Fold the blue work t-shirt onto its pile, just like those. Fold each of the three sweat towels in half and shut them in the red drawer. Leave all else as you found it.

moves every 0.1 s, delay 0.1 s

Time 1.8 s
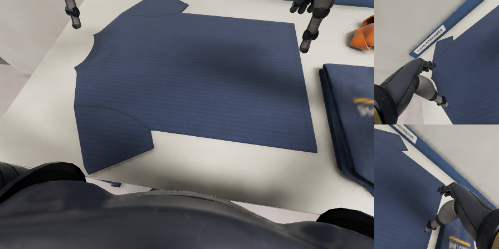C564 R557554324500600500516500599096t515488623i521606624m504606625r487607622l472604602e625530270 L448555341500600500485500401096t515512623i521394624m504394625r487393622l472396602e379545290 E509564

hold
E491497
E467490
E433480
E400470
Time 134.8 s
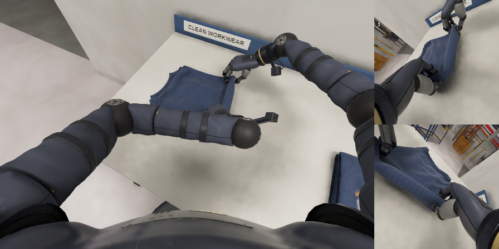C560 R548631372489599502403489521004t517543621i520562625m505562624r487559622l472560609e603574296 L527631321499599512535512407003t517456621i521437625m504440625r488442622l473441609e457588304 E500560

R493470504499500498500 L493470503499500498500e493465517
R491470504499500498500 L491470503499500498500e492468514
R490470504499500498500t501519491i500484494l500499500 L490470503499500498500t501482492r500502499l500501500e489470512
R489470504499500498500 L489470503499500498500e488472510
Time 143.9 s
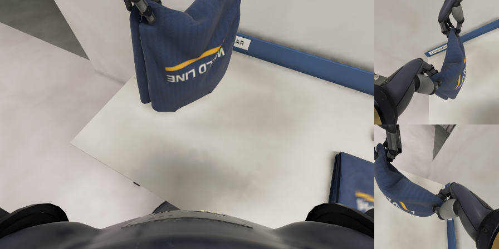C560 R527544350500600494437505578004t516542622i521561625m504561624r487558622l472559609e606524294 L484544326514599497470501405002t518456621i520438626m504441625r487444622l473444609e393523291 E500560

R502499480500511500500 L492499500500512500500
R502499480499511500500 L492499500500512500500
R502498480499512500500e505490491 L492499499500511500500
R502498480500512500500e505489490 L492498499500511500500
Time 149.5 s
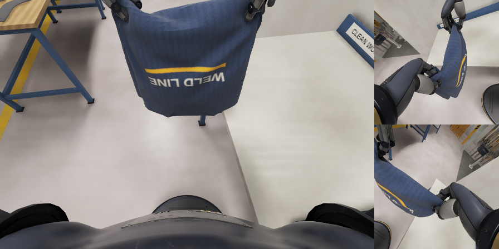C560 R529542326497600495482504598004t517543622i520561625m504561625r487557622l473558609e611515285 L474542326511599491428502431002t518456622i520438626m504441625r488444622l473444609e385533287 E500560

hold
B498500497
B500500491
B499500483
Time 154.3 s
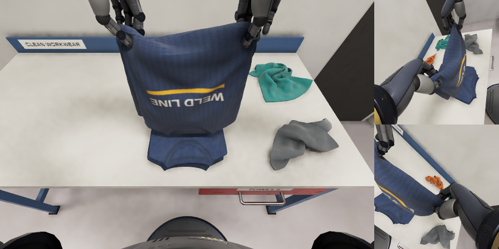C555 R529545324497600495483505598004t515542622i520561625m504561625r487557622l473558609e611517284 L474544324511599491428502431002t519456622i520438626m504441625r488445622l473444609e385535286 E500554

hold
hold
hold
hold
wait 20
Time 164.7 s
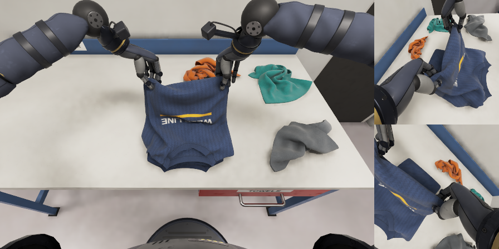C554 R529595350497595469482530594004t515542622i520561625m504561625r487557622l473558609e603542299 L473595351511593465428483433002t519456622i520438626m504441625r488445622l473444609e395559296 E500554

R500512516498500500500 L500511517
R500512516497500500500 L500512516498500500500
R500512516 L500512515498500500500
R500513516498500500500 L500513515498500500500
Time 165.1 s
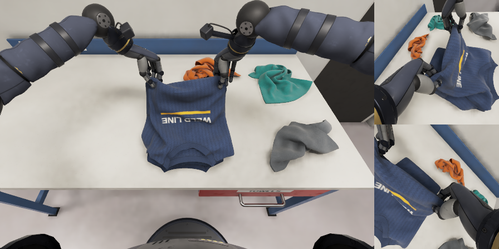C555 R529600356497594465482534592004t515542622i520561625m504561625r487557622l473558609e599544301 L473600357511592462428481433002t519456622i520438626m504441625r488445622l473444609e399560299 E500554

R500514515498500500500 L500513516498500500500
R500513515498500500500 L500513515497500500500e515502508
R500513514498501500500 L500514514e515500509
R500514513498501500500 L500514514498500500500e516503508
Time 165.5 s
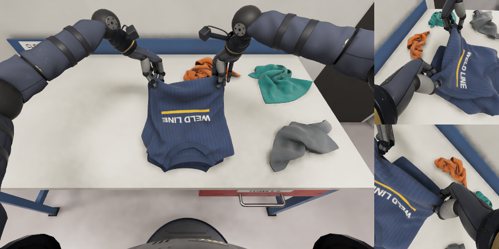C555 R529607364497592461482538591004t515542622i520561625m504561625r487557622l473558609e593549305 L473606364511590457428478435002t519456622i520438626m504441625r488445622l473444609e408562304 E500554

R500514513498500500500 L500514513498500500500
R500515513497500500500 L500514513498500500500
R500515513497500500500 L500515513498500501500
R500516512498500500500e486506505 L500516512498500501500
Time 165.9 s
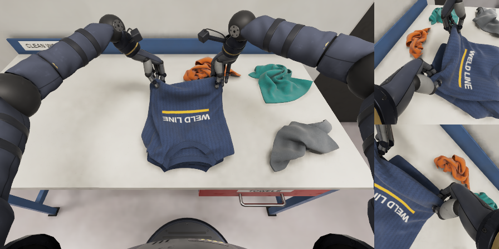C555 R529613370497590457483541589004t515542622i520561625m504561624r487557622l473558609e587553308 L473612370511588455428476435002t519456622i520438626m504441625r488445622l473444609e416564307 E500554

R500516511498500500500 L500516511498500500500
R501516511498500500500 L500516511498500500500
R500516511498500500500i500484495 L500517511498500500500
R500516510498500500500 L500517510498500500500
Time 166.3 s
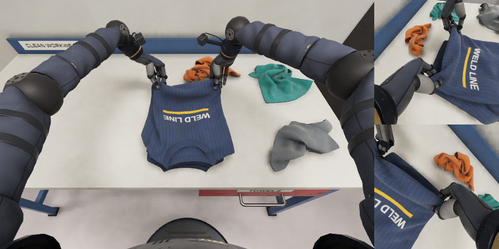C554 R529620375497589454482545588004t515542622i520561625m504561624r487557622l473558609e580556310 L473619375511587451428474436002t519456622i520438626m504441625r488445622l473444609e427566310 E500554

R500515508498500500500 L500515509498500501500
R500512506t503522490i500484494m500493498r500498500l500499500 L500511507e550494507
R501507504 L501507502499500500500e550491503
R501504501 Le530494500
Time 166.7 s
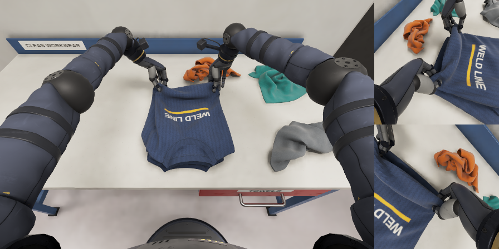C555 R529626378497588452482547586004t515541623i520560625m504560625r487556622l473557609e574560311 L474626378512585449428472437002t519456622i520438626m504441625r488445622l473444609e447565312 E500554

Rt503524489i500484494 L499500499
Rl500499500
hold
hold
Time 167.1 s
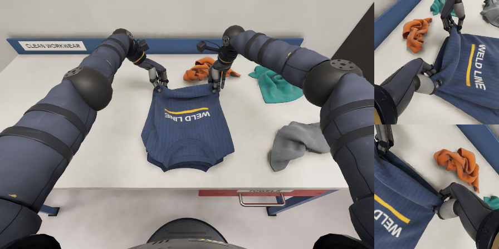C554 R529627378497588452482547587004t515541623i520560625m504560625r487555622l473557609e574560311 L473626378511585448428472437002t519456622i520438626m504441625r488445622l473444609e449565312 E500554

hold
R501499500 L501500500
R501499500
hold
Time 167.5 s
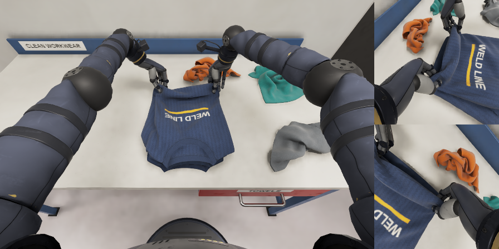C554 R529626378497588452482547587004t515541623i520560625m504560625r487555622l473556609e574560311 L474626378511585449428472437002t519456622i520438626m504442625r488445622l473444609e449565312 E500554

R500500500 L499500500
hold
R501500500
hold
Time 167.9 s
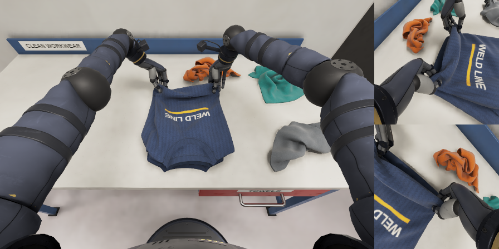C555 R530626378497588452482547587004t515541623i520560625m504560625r487555622l473556609e574560311 L473626378511585449428472437002t519456622i520438626m504441625r488445622l473444609e448565312 E500554

hold
R500500500
R499500500
hold
hold
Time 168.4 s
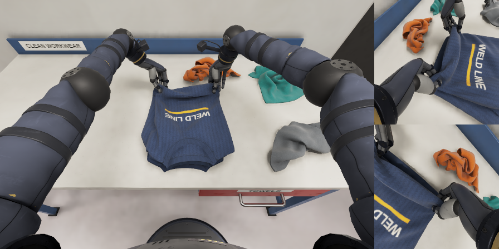C555 R529626378497588452482547587004t516541623i520560625m504560625r487555622l473556609e574560311 L473626378511585449428472437002t519456622i520438626m504441625r488445622l473444609e448565312 E500554

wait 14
R500499496 L500500499e474507497
R500499493 L500499493
R500499491 L498499488
R499498491 L498499488
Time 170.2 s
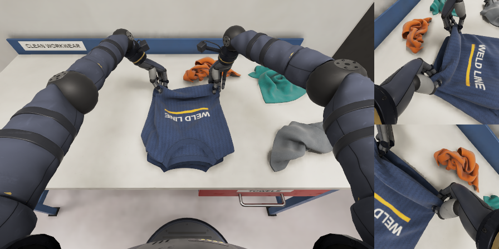C555 R529626376497588452482546587004t515541623i520560625m504560625r487555622l473556609e577559310 L473626376511585448428471437002t519456622i520438626m504441625r488445622l473444609e432569310 E500554

R500499494 L500498493
hold
hold
R500500500
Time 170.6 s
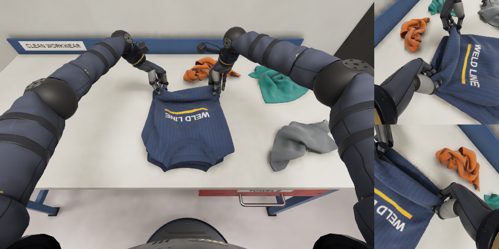C554 R529626374497588452482546587004t515541623i520560625m504560625r487555622l473556609e579559310 L473625374511585449428471437002t519456622i520438626m504442625r488445622l473444609e428570310 E500554

hold
hold
L500500499
R499500500
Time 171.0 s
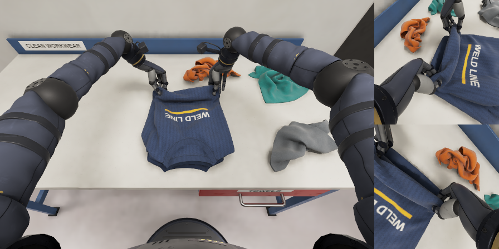C554 R529626374497588452482546587004t516541623i520560625m504560625r487555622l473556609e579559310 L473626374511585448428472437002t519456622i520438626m504442625r488445622l473444609e428570310 E500554

hold
Ri500483494
hold
Rm500493497r500498500
L500500499
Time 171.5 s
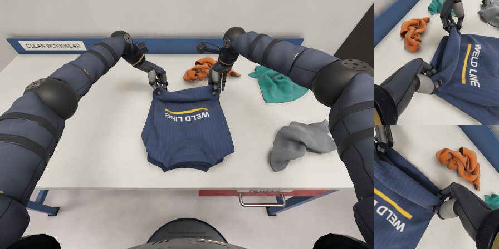C555 R529626374497588452482547587004t516541623i522559626m504560625r487556622l473556609e579559310 L473626374511585448428471437002t519456622i520438626m504442625r488445622l473444609e428570309 E500554

R500500498 L500500498 B501500500
R500499496 L500500496 B503500500
R500499494 L500499494 B506500500
R500500493 L500500493 B508500500
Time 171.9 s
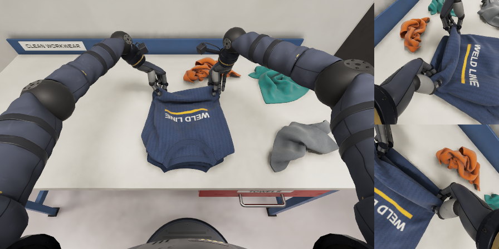C554 R529626373497588452482546587004t516541623i522559626m504559625r487555622l473556609e581559310 L473625372511585449428472437002t519456622i520438626m504442625r488445622l473444609e425571309 E500554

R500501491 L499501491 B510500500
R500500489 L500500489 B511500500
R500500487 L500500487 B512500500
R500500486 L500500486 B514500500
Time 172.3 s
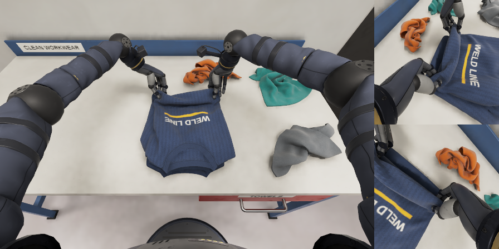C555 R529626368497588452482546587004t516541623i522559626m504559625r487555622l473556609e585559308 L473626367511585449428471437002t519456622i520438626m504442625r488445622l473444609e418572306 E500554

R501500485 L500500485 B515500500
R500500486 L500500485 B515500500
R500500485 L500500484 B515500500
R500499484e509495497 L500499484 B516500500
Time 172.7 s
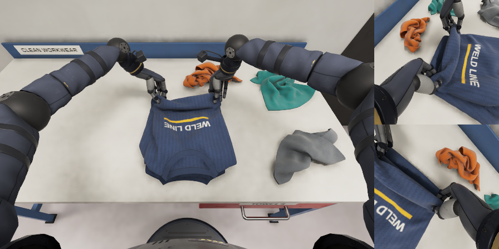C555 R529626362497588452482546587004t516541623i522559626m504559625r487555622l473556609e589558306 L473626361511585449428471437002t519456622i520438626m504442625r488445622l473444609e412573302 E500554

R500499484 L500499485 B516500500
R500500485 L500500486 B515500500
R500501486 L500501486 B514500500
R500499487 L500500486 B513500500
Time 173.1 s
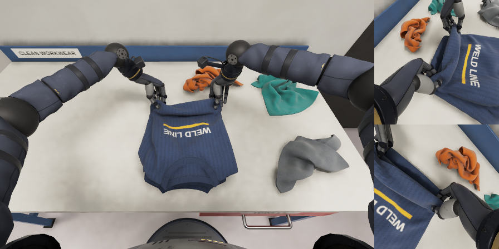C555 R529627356497588452482546587004t516541623i522559626m504559625r487555622l473556609e594557304 L473626355511585449428471437002t519456622i520438626m504442625r488445622l473444609e406574299 E500554

R500499488 L499499488 B512500500
R500499490 L500499490 B510500500
R500500492 L500500492 B509500500
R500500493 L500500493 B507500500
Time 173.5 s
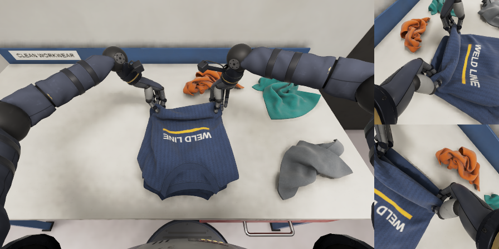C555 R529626351497588452482546587004t516541623i522559626m504559625r487555622l473556609e597557303 L473626350511585449428471437002t519456622i520438626m504442625r488445622l473444609e402575297 E500554

R500500495 L500500495 B504500500
B502500500
R500499498 L500499498
hold
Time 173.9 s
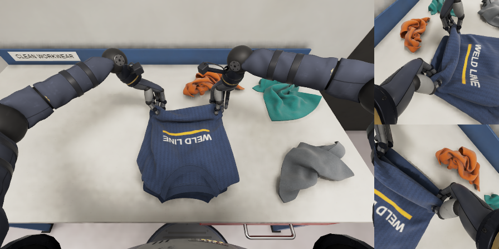C554 R529626349497588452482546587004t516541623i522559626m504559625r487555622l473556609e598557303 L473626349511585449428471437002t519456622i520438626m504442625r488445622l473444609e401575297 E500554

hold
hold
R500501501498500500500 L500501502498500500500
R500503503495500500500 L500503505495500500500
R500506506491500500500 L499506509492500500500
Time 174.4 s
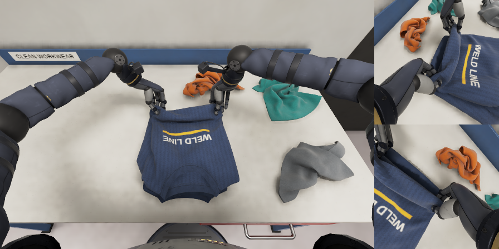C554 R529627350497586449482549585004t516541623i522559626m504559625r487555622l473556609e597558303 L473627350511583445428469438002t519456622i520438626m504442625r488445622l473444609e403576298 E500554

R500508509489500500500 L499509512489500500500
R499509509487500500500 L499509513486500501500
R499507508486500500500t502523489i498485494 L500508511486500501500
R499505505489500500500t502521491i498486495m500494498 L500505507489500500500
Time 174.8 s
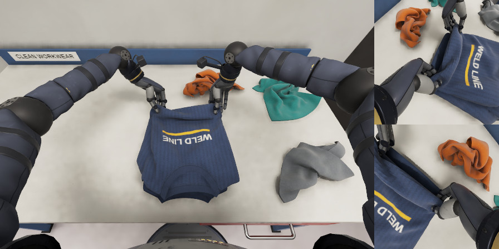C555 R529630353497575434482565574004t516540623i522559626m504559625r487554622l473556609e587562307 L473630354511571431428458445002t519456622i520438626m504442625r488445622l473444609e416576304 E500554

R500502502492500500500t501520492i498487495m500495498 L500502504493500500500
R500500500t501514495i499490497m500496499r501501499l500501500 L500500501496500500500t498487495i500514496m500505498r500499500l500499500
Rt500502499i500497499m501500500r500505499l500505500 Lt497501500i501506498m500500499r500495500l500495500
R500500500t499493501i500502500m500503501r500508500l500506500 L500500500t496511502i501500499m500497500r500493500l500493500
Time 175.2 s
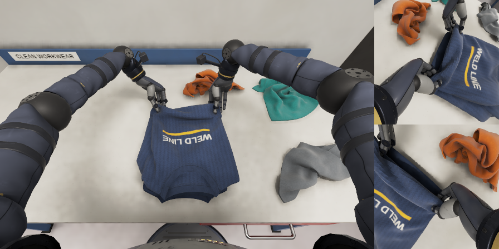C554 R529630353497570428482570569005t516539624i521559626m504559625r487556621l473557609e583563308 L473630355512566425428454448003t519457622i521438626m504441625r488444622l473442609e422576306 E500554

Rt499491500i500503499m500503500r500507500l500507500 Lt496512502i500500499m500496500r500494500l500493500
Rt499492500m500503500l500505500 Lt496511502i500499500
Rt499494500m500501500 Lt497507501
Rt500499500 Lt499501500
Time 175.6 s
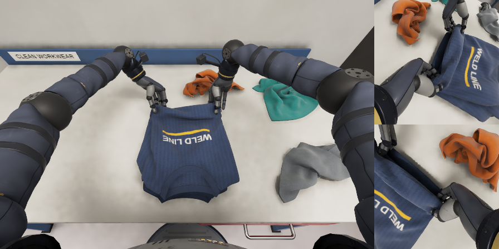C555 R529630353497570429482570569018t515530624i521562625m504563625r487563621l473564609e583563308 L473630355511566425428454448018t514470625i521438625m504438625r488438622l473435609e422576306 E500554

Rt500498500i500503500m500503500r500503500l500503500 Lt500501500i500497500m500497500r500496500l500497500
R500499500
Rm500502500 Lt501501500i500498500
hold
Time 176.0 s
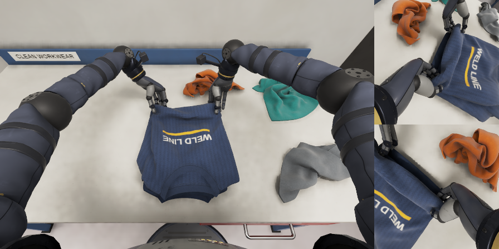C555 R529630353497570429482570569022t515528624i521565625m504565625r487565621l473567609e583563308 L473630355511566425428454448022t515471625i521435625m504435625r488434622l473432609e422576306 E500554

Rt500497500i500503500m500503500r500503500l500504500 Lt500503500i500497500m500497500r500497499l500497500
R500499500 Lt500503500
Rt500496500i500504500m500505500r500505500l500505500 L500499500t500504500i500496500m500496500r500496500l500496500
R500498500t500496500i500503500r500504500 Lt500504500i500497500m500496500r500496500l500496500
Rt500496500i500504500m500504500r500504500l500503500 L500499500t500504500i500497500l500496500
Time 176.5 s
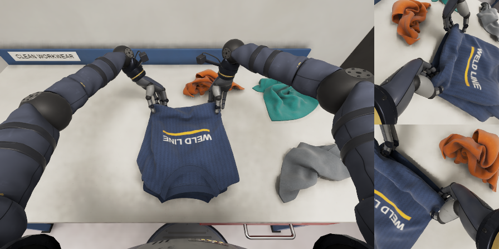C555 R529630354497570429482570569030t515524624i521569625m504570625r487570622l472572609e583563308 L473630355511566425428454448030t515475625i521431625m504431625r488430622l473428609e422576306 E500554

Rm500502500 L500499500i500497500m500497500r500498500
R500499500 Li500498500
Lr500499500
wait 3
R500499499501500500500l500501500 L500499499502500501500
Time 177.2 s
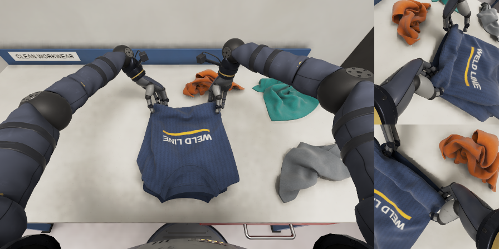C555 R529629354497570429482570569035t514522624i521572625m504572625r487572622l472574609e583563308 L473630355511566425428454448035t515478624i521428625m504428625r488428621l473426609e422576306 E500554

R500499499503500500500t501499500i500501500m500502500r500501500l500502500 L501499499504500503500t500502500i500499500m500499500r500499500l500498500
R500499500506499499500 L501499499507499504500
R500499501508499499500t500497500i500502500m500502500r500502500l500502500 L502498500510498505500t500503500i500498500m500498500r500498500l500498500
R500499502509499499500 L501498501511498507500
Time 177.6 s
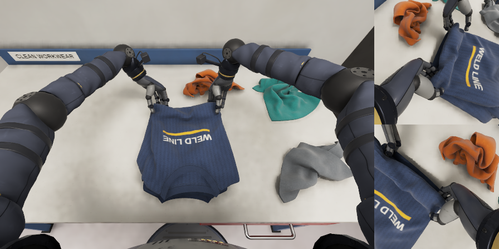C555 R529629354498574433482565573037t515521624i521573625m504573625r487573622l472576609e586562307 L473630355509572431431455444038t514479624i521427625m504427625r488427621l473424609e416575304 E500554

R500499502510499498500t500497500i500502500m500502500r500503500l500502500 L502498502511498508500t501502500i500498500m500498500r500497500l500498500
R500499502510499498500r500502500e508491498 L502498503512498508500i500498500r500498500
R500499503510499499500t500498500i500502500m500503500r500502500l500503500 L502498503512498507500t500502500i500498500m500498500r500498500l500497500
R500499504510499499500m500502500l500502500 L502499503512498507500t500502500i500498500l500498500
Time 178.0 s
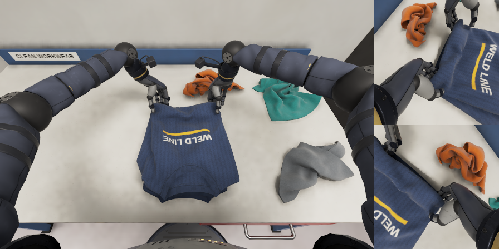C555 R529630355501583445482554582042t515518624i521575625m504575625r487576622l472578609e590559306 L474630357501584445438458434042t515481624i521425625m504425625r488424621l472422609e411573303 E500554

R500500505510500499500t500498500i500502500m500502500r500502500l500502500 L503499504512499508500t500503500i500498500m500498500r500498500l500498500e494491500
R499499506510499498500 L502498505512499508500t500502500e495489501
R500499505510499498500t500497500i500502500m500502500r500503500l500502500 L502498505512498507500t500502500i500498500m500497500r500497500l500498500
R500499505510499499500 L502499505512498507500m500498500r500498500
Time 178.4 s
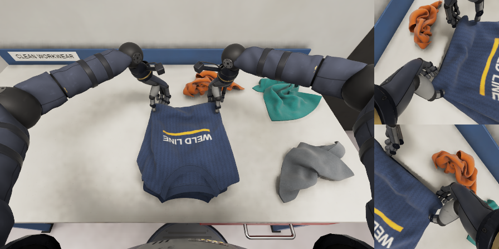C555 R529629358504591458482542589046t515516624i521577625m504578625r487578622l472580609e592557305 L474629359492592461444464426047t515484624i521423625m504423625r488422621l472420609e409569303 E500554

R500500506511499499500t500497500i500503500m500502500r500503500l500503500 L502500505512498507500t500503500i500497500m500497500r500497500l500497500
R500500507511500500500m500502500 L502500506512497504500t500502500
R500500508512500501500t500498500i500503500m500503500r500502500l500503500 L501499508512496499500t500503500i500497500m500498500r500498500l500498500
R501500511513500501500 L500500511511496496500
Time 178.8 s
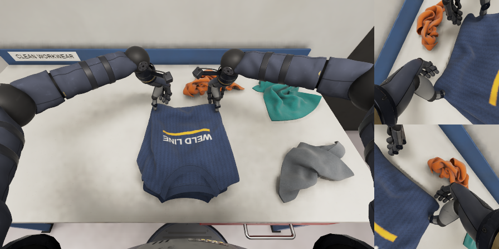C555 R529629362504596474482527595052t515514624i521580625m504580625r487581622l472583610e595557304 L475629363487597478449474418052t515486624i521420625m504420625r488419621l472417609e407568302 E500554

R500500514513500502500t500497500i500502500m500502500r500502500l500502500 L500500514511495494500t500503500i500498500m500498500r500498500l500498500
R500500515513500503500e504501498 L500500515512495494500
R501500514513500503500t500497500i500502500m500502500r500503500l500502500 L500501514512495494500t500502500i500498500m500497500r500497500l500497500
R501500511513500503500 L500500511512495494500
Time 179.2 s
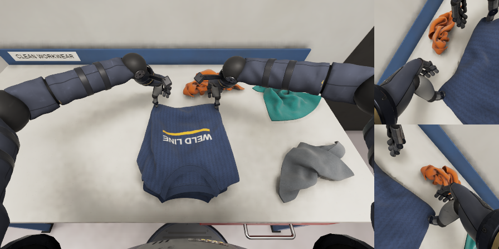C555 R529629369501600493481507598057t514511624i522582625m504582625r487583622l472585609e597558303 L476629369496600495454493411057t515489624i521418625m504418625r488417621l472415609e404571300 E500554

R501500507512500502500i499502500m500502500 L500500508511495494500t500501500i500498500
R501498503508499501500 L500497504507497496500
R502495501503498501500i500501500 L497495501
R504489500499497500500 L495489500499500500500e496491500
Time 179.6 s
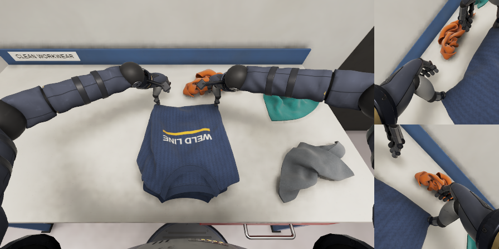C554 R529629372499600508480492598060t514509624i521584625m504584625r487585622l472587609e600560301 L476629373503600507460508409060t515490624i521416625m504416625r487415621l472413609e401573297 E500554

R506482500497497499500 L493483500498500501500e496487501
R509476499497497499500 L491477499497500501500e495484501
R511472499497496499500 L489472499497500501500
R511471498497497499500 L488470498497500502500
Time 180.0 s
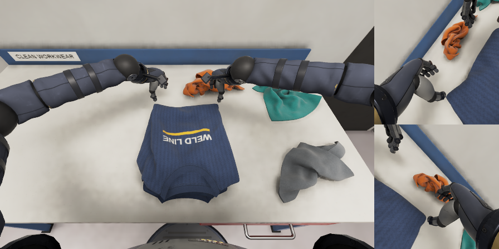C555 R532622372499600505476495597060t514509624i521584625m504584625r487585622l472587609e602555300 L473622373502600505460505409060t515490624i521416625m504416625r487415621l472413609e399568297 E500554

R511472498497497500500 L488472498497500502500
R508478498497498500500 L491478499
R505484499 L494485499
R502493499499499500500 L497493499499500500500
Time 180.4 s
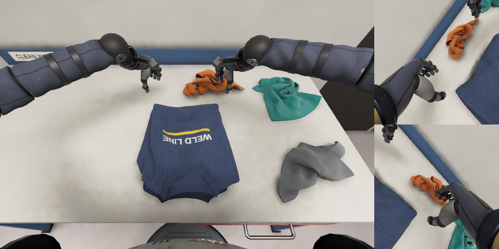C554 R536610371500600500472500596060t514509624i521584625m504584625r487585622l472587609e606549297 L468610372500600501460501408060t515490624i521416625m504416625r487415621l472413609e396562297 E500554

R501498500
hold
hold
hold
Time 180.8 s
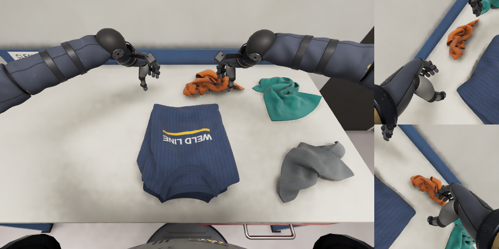C555 R537609371500600500471500596060t514509624i521584625m504584625r487585622l472587609e607548297 L467609372500600500460500408060t515490624i521416625m504416625r487415621l472413609e396561297 E500554

hold
R503500496500498500500i500499500 L496500497500502500500
R508500492501495500500t501502500r500499500l501499500e510495492 L492500493500504500500t500499500i500501500r500501500l500502500
R514500486501492500500t501501500i500498500m500498500e517496486 L487500486501507499500t501494500i500503500m500501500
R517500480501489501500i500499500m501500500r500497500l500498500 L483500481501510499500t500498500m500503500r500502500l500502500
